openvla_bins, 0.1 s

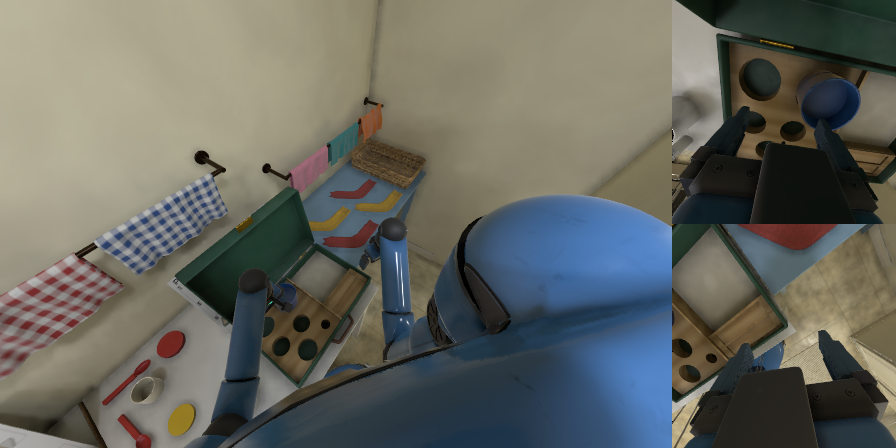R 141 131 824, -8 50 86, 87 -38 31, 94. L -220 297 777, 0 63 78, 58 -63 51, 94. Base. Head -29 51. Camera 925, 0 -63 -78

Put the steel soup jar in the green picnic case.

128 128 128 128 128 128 255 123 141 118 128 128 128 255 128 128 128 128 128
